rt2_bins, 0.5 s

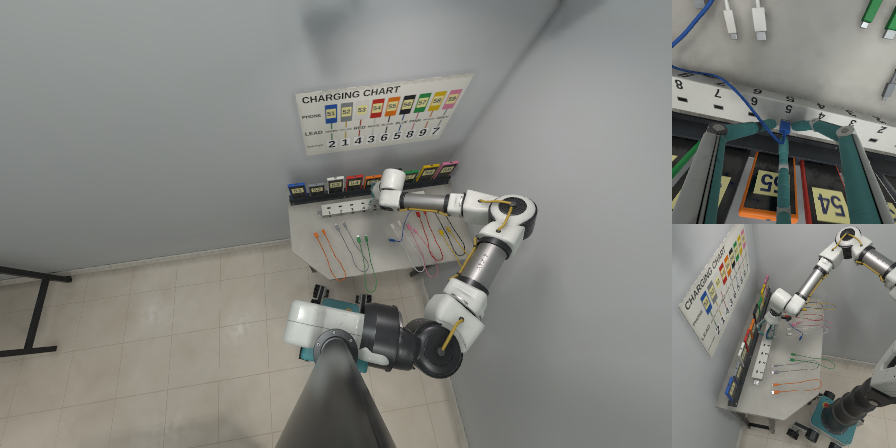R 588 -64 54, 23 12 -97, -8 99 10, 24, tips 0 -20 199, 14 12 199, -14 7 198. Base. Camera 35 4 1100, 35 7 -93, 20 -98 0

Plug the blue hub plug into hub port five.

0 128 128 137 129 135 106 217 128 128 128 129 126 129 127 129 129 128 128 128
